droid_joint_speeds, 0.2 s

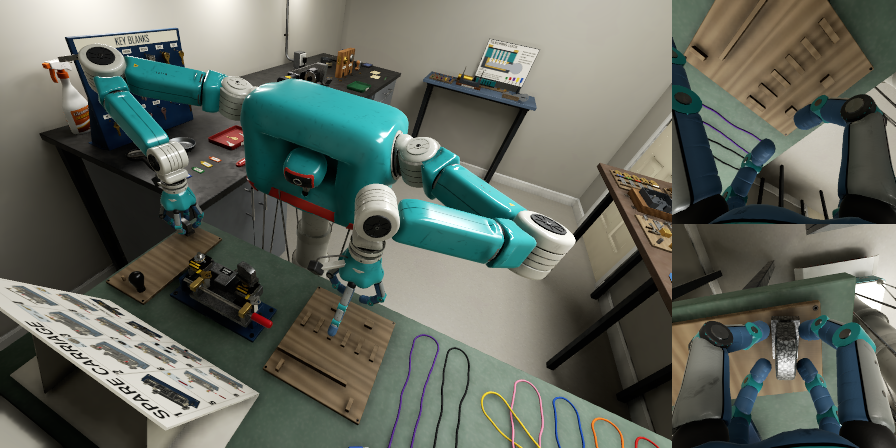R joints 85 75 -101 137 -101 65 134, 305 -269 42, 0 0 -100, -59 81 0, 38, tips 0 -26 123, 26 0 123, 0 26 123, -26 0 123. L joints 69 71 -52 124 -83 97 -22, 374 271 170, 1 0 -100, 0 -100 0, 27, tips 0 20 111, 95 0 110, 0 -20 111, -96 0 109. Torso joints 499. Base. Camera 750 343 661, -73 -26 -64, -43 89 14

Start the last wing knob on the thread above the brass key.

[0.00, 0.00, 0.00, 0.00, 0.00, 0.00, 0.00, 0.74, 0.000, 0.023, 0.001, -0.026, 0.000, 0.000, 0.000, -0.019, 0.000, 0.020, 0.000, 0.000, 0.00, 0.00, 0.00, 0.00, 0.00, 0.00, 0.00, 0.79, 0.000, 0.000, 0.000, 0.000, 0.000, 0.000, 0.000, 0.000, 0.000, 0.000, 0.000, 0.000, 0.000, 0.000, 0.000, 0.00]
